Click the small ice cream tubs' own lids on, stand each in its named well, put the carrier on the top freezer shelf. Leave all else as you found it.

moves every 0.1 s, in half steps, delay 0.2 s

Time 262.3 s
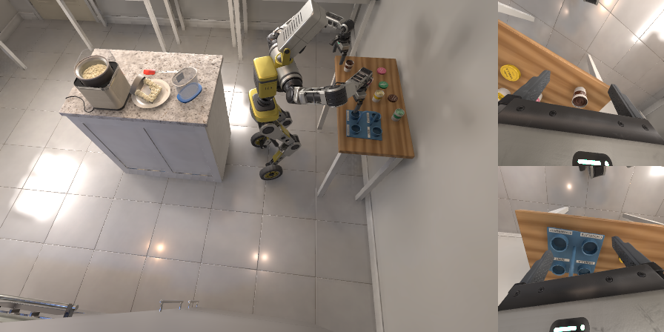C562 R633798504500600500479500598110e586723454 L630801604500600500479500598110e583757657

hold
B501500497
B503500489
B507500477
B510500466
R500500498 L502500498 B514499456
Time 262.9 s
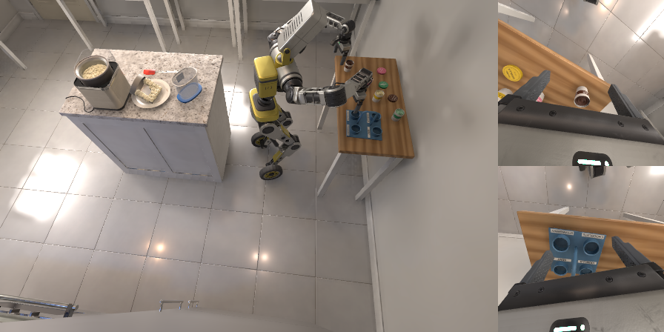C562 R633798502500600500481500598110e585723453 L632801602500600500481500598110e585757656

B516499447
B518499438
R500502498 L500500498 B520499432
B522499427
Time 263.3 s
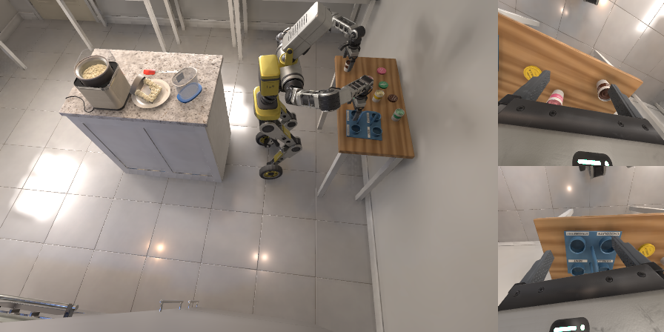C562 R631798488500600500496500600110e577723447 L645801587500600500496500600110e603757649

B523498424
B523498422
B523498423
B523499424
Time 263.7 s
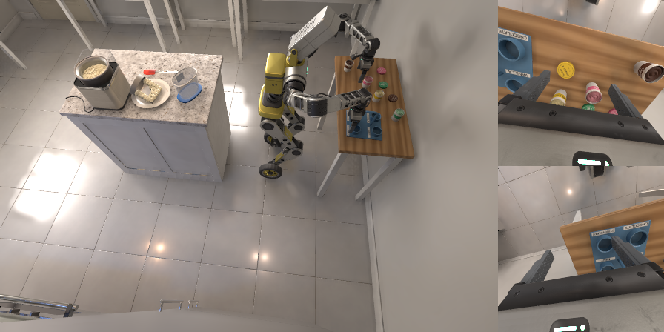C562 R624798467500600500518500598110e562724439 L659801560500600500518500598110e632757630

B522499427
B520499432
B518499440
B516499448
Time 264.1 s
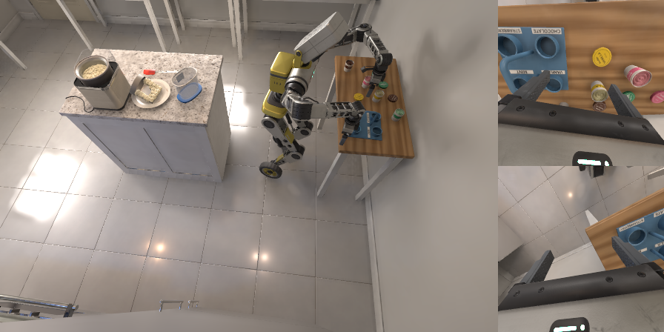C562 R612798448500600500540500592110e546724435 L668801531500600500540500592110e657757605

B513499456
B510499466
R500498502 L500500502 B507500477
R502498502 B503500489
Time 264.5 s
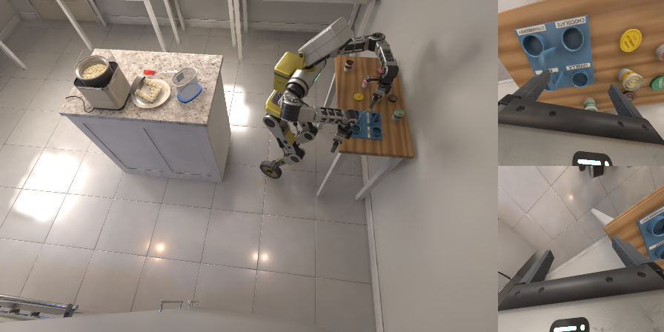C562 R602798437500600500554500584110e533724435 L669801510500600500553500585110e671757583

hold
L500500502
hold
hold
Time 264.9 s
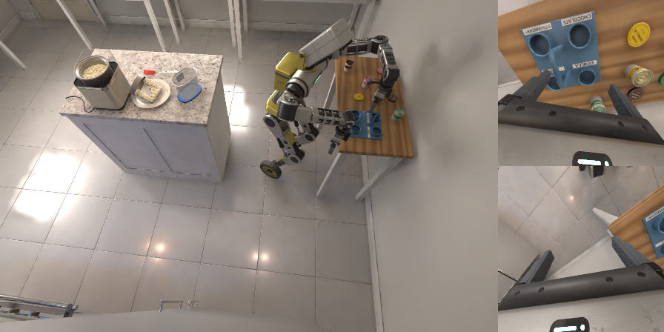C562 R600798436500600500556500583110e530724435 L669801507500600500556500583110e674757578

hold
L500500502
L508500512500498500500
L518500526500494500500
L534502548500486500500
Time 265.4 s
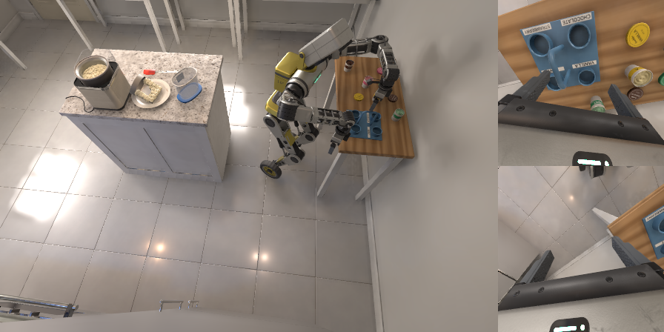C562 R600798436500600500556500583110e530723435 L670801507500600500556500583110e674757578

L548506570500478500471
L561512586500470500500
L567520596500462500478
L567524600500458500500
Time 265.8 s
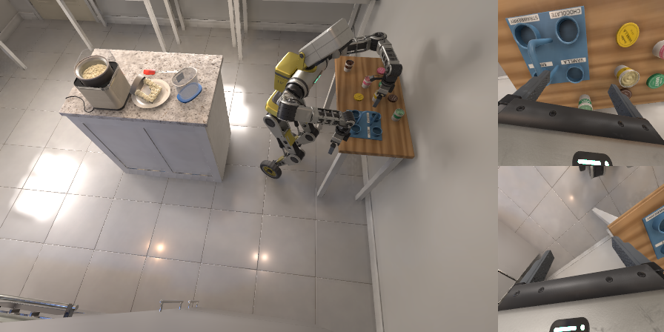C562 R600798436500600500556500583110e530723435 L675801515500600500550500587110e675759588

L567526600500458500500
L565528600502456500500e476512574
L565528600502456500500e474508566
L565528600500458500500
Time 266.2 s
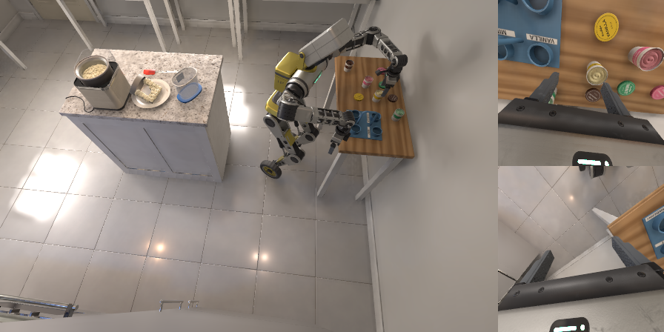C562 R600798436500600500556500583110e530724435 L691806538500600499519501598080e672763607

L563528600500462500500
L559526592502468500500
L551522578502474498500
L534518554500484498500
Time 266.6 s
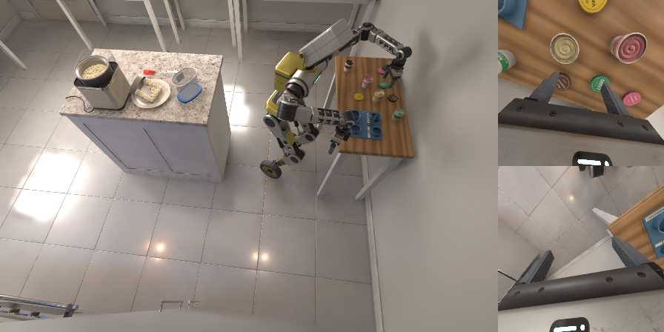C562 R600798436500600500556500583110e530724435 L705813560499600500487500599080e666766620

L522510534500490500500
L510504514
hold
L500500500
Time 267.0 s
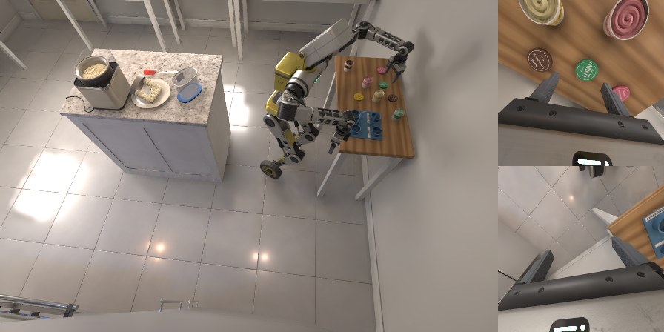C562 R600798436500600500556500583110e530724435 L713816573500600500474500597080e664768625

hold
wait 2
L498510502
L498524504
L498546510
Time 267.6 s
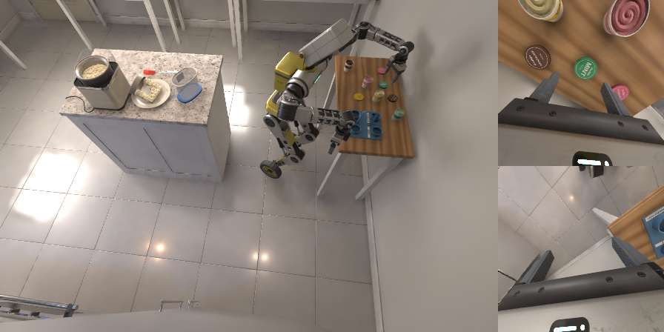C562 R600798436500600500556500583110e530724435 L714817574500600500473500596080e664768625

L496562514
L496568512
L498562508
L498544504
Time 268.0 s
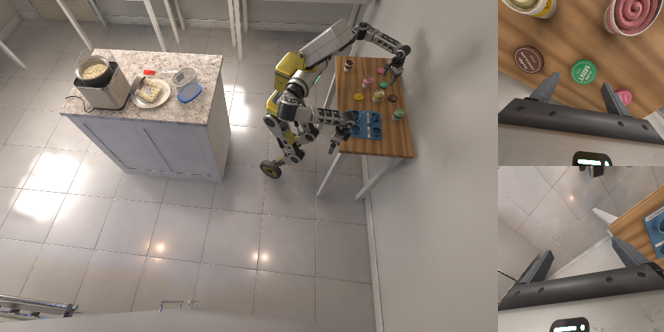C562 R600798436500600500556500583110e530724435 L713826576500600500473500596080e662770627

L500526502
L500516500
L500512498
L500506500
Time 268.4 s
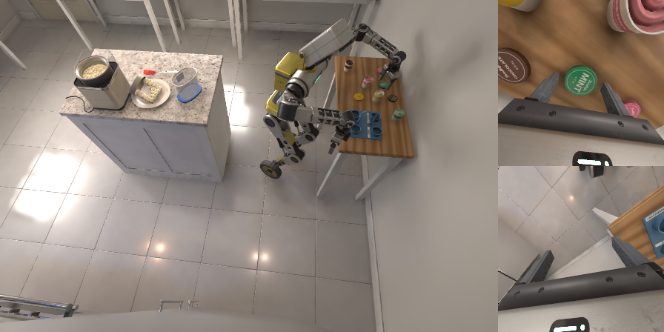C562 R600798436500600500556500583110e530724435 L713835577500600500473500596080e662773627

hold
L500500500500500500466
L500500500
hold
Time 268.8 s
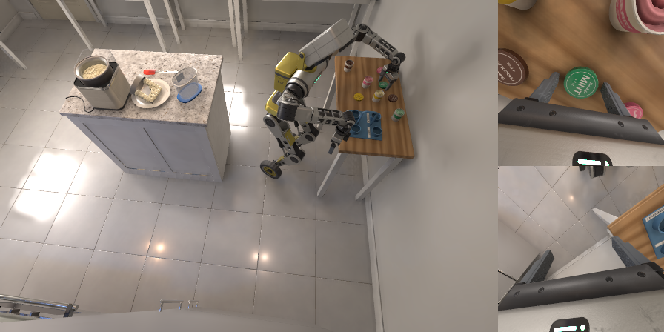C562 R600798436500600500556500583110e530724435 L713837577500600500473500596080e662773627

hold
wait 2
L500486500
L500472494
L502458470
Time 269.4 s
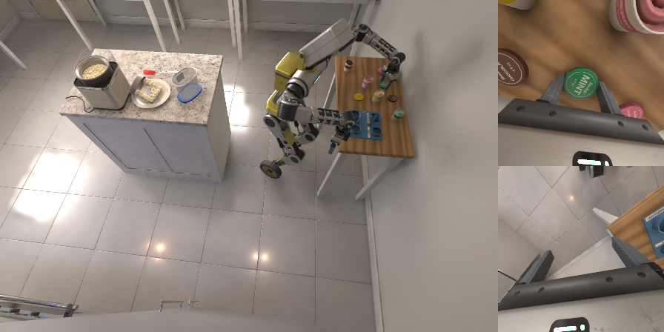C562 R600798436500600500556500583110e530724435 L713838577500600500473500596060e662773627

Re500498500 L506450442500504500500e524482464
L509448416500508500500e536478440
L511454398500512500500
L509460388500516500500
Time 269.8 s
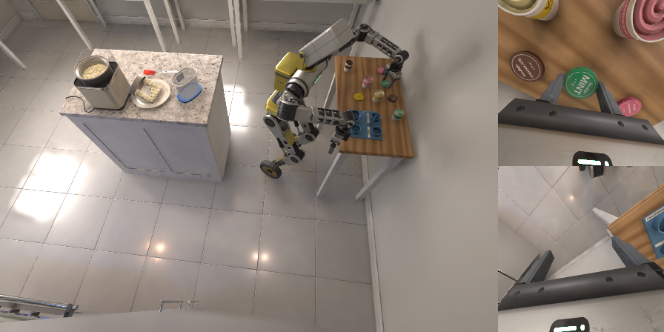C562 R600798436500600500556500583110e530723435 L713829570500600500474500597060e665771623

L509464386500520498500
L509470386500522498500
L511476384500520500500
L511482382498520500500
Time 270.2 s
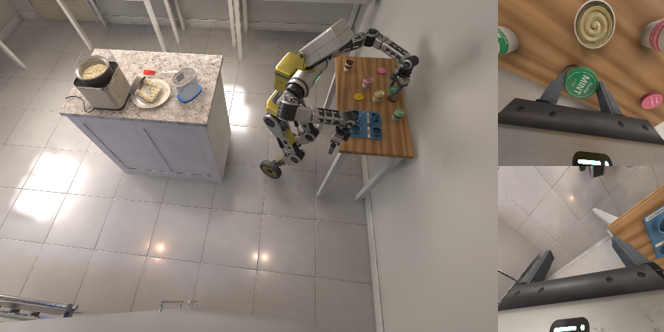C562 R600798436500600500556500583110e530723435 L716820547500600500485500599060e673767605

L511486384498520498500
L511488396500516498500
L509490410500512498500
L508492436500508498500
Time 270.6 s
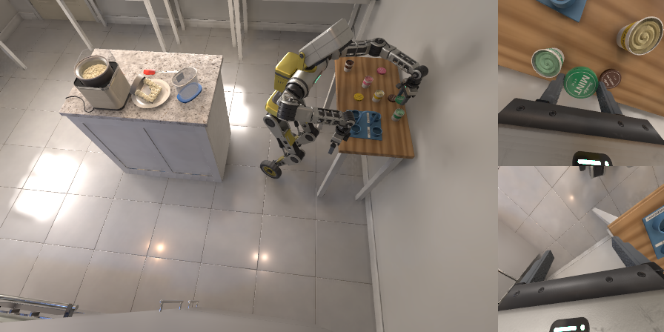C562 R600798436500600500556500583110e530723435 L718816521500600500501500600060e676765580

L508494464
L506496484
hold
hold
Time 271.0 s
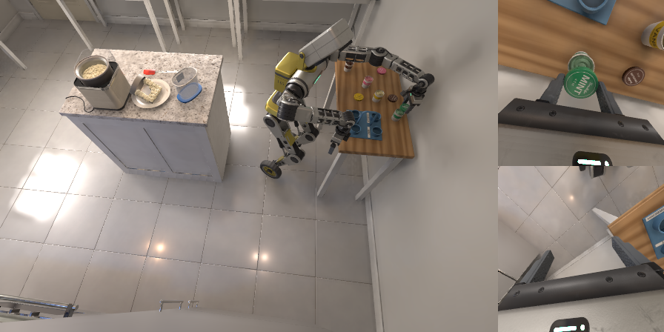C562 R600798436500600500556500583110e530723435 L719814507500600501507499600060e672764561

hold
hold
L492508502498500496500
L484516502498500490500
L476524504500500484500
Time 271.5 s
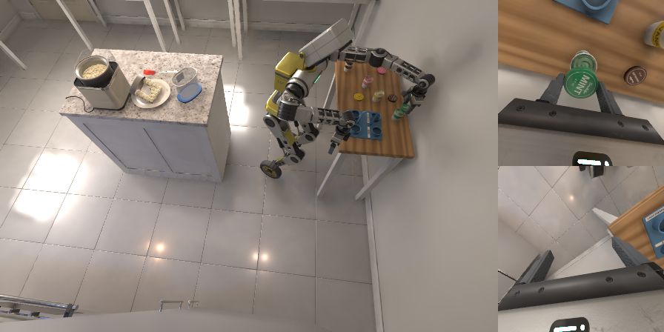C562 R600798436500600500556500583110e530724435 L720814506501600500507500600060e672764560

L472528504500500482500
L480524502498500488500
L494516500
L502510500
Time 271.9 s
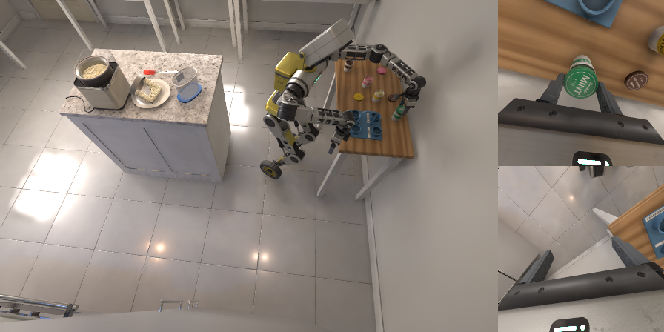C562 R600798436500600500556500583110e530724435 L715818507512599500507499600060e675766570

L504508500
L506508500500502502500
L506508500502502506500
L502508498502500516500
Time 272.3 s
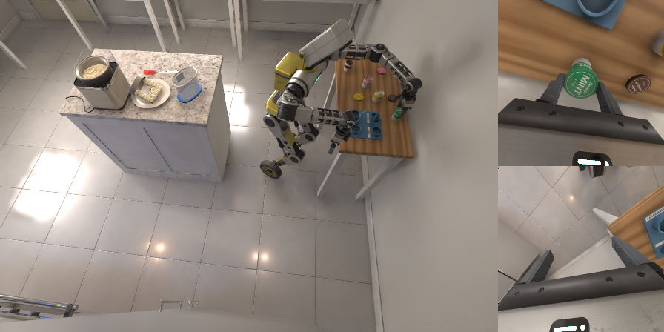C562 R600798436500600500556500583110e530724435 L715821507513599499507500600060e675767572

L500510500502498520500
L498514500500500514500
L498520500500500506500
L500526500
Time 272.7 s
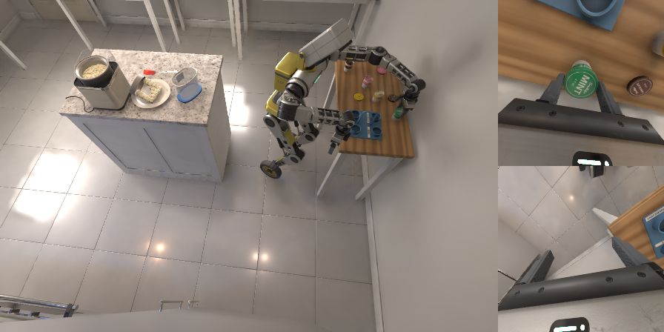C562 R600798436500600500556500583110e530724435 L715823507503600500507500600060e674768567

L500530500502500502500
L500530500
hold
hold
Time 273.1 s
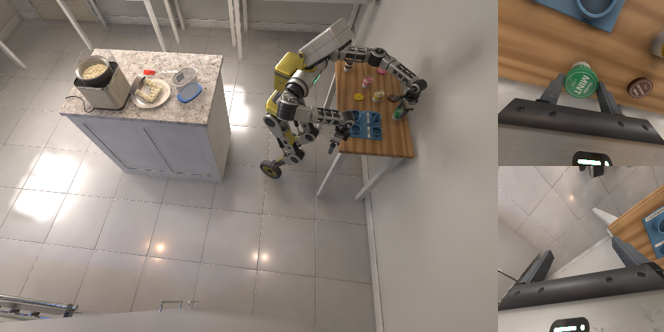C562 R599797436500600500556500583110e530723435 L715823507501600500507500600060e674769565

L500520502
L498504500
L494476498
L486446490
L462430472500506500500
L436436454500514500500
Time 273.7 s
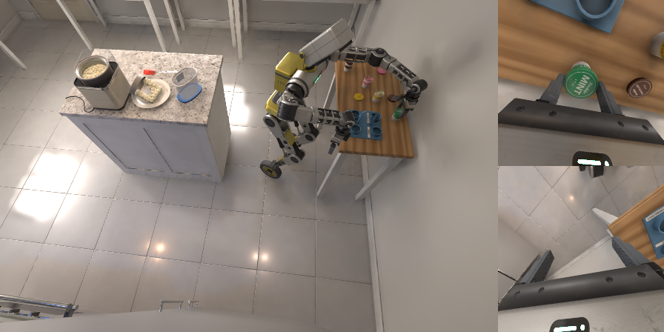C562 R600798436500600500556500583110e530724435 L715822507500600500507500600060e674768566

L422452443500520500500
L416466439500526500500
L414478435500528500500
L416484437500528500500
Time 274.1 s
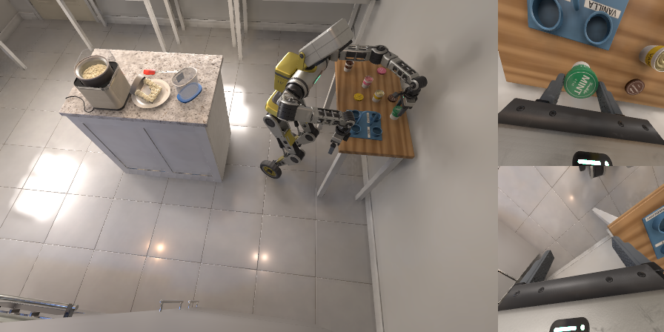C562 R600798436500600500556500583110e530724435 L703809498500600500516500599060e672762563

L424488443500524500500e482488458
L436492452500518500500e482488466
L456494468498510500500
L474496482498506502500
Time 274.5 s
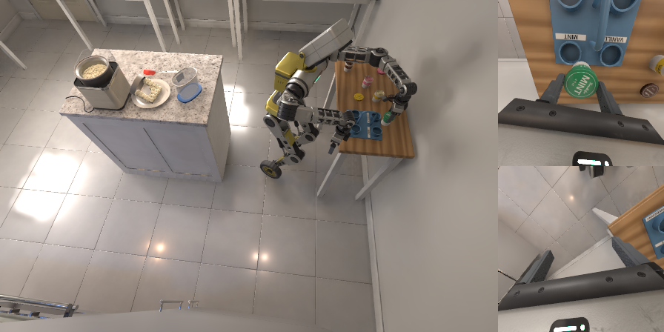C562 R600798436500600500556500583110e530723435 L685805484500600501536499593060e669759554

L488498492
hold
hold
hold
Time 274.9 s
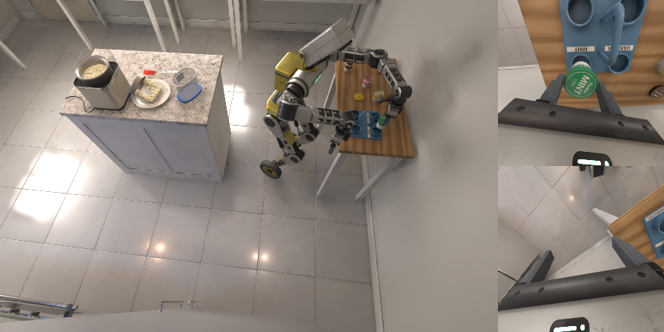C562 R600798436500600500556500583110e530723435 L678804479500600500541500591060e667758550

hold
L502510500
L500526500
L500542500
L500552498
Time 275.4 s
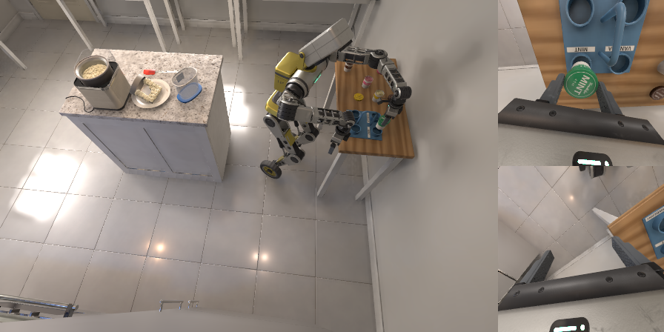C562 R600798436500600500556500583110e530723435 L678806479500600500541500591060e667759550

L500552498
L500544500
L500532502
L500522500
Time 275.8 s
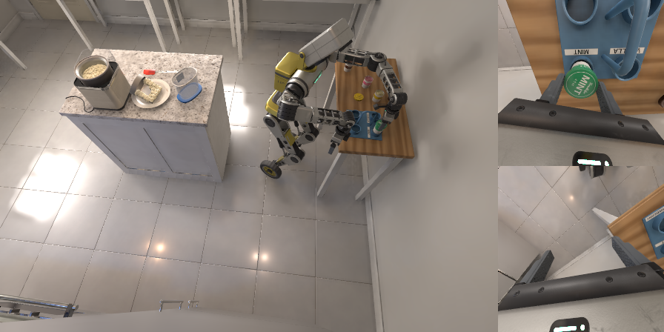C562 R600798436500600500556500583110e530723435 L678817479500600500541500591060e668764551

L500516500
L500512500500500500514
hold
hold
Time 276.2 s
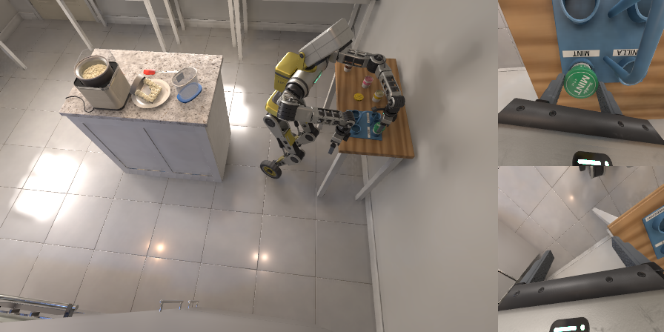C562 R600798436500600500556500583110e530723435 L678822479500600500541500591060e668767551

hold
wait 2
L500488500
L502474504
L514460522
